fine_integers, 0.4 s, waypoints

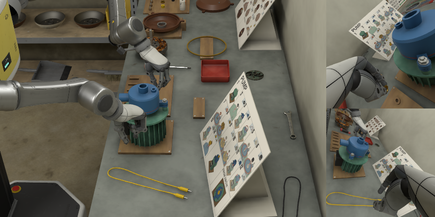R 582 -327 225, 0 0 -100, 71 70 0, 9, tips 16 32 134, 17 69 136, 7 47 81, -11 44 71. L 628 102 125, 0 1 -100, -90 44 0, 0, tips 17 -44 134, 26 -59 136, 7 -59 135, -11 -47 60. Base. Camera 798 -1569 1246, -7 80 -59, 100 6 -4
58218,-32748,22540,-12072,-28998,-48,934,1555,3250,13445,1651,6871,13560,713,4737,8055,-1102,4372,7101,62843,10237,12543,-16626,26582,98,0,1743,-4372,13397,2550,-5919,13555,709,-5870,13472,-1118,-4663,6028,0,0,0

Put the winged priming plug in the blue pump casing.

58194,-32742,22529,-12075,-28995,-55,919,1542,3265,13442,1641,6858,13558,708,4742,8069,-1103,4385,7045,62761,8463,23487,-9947,29840,97,0,1843,-5856,12867,2350,-5118,13155,617,-5148,13134,-1160,-4715,5991,-3,-3,-2
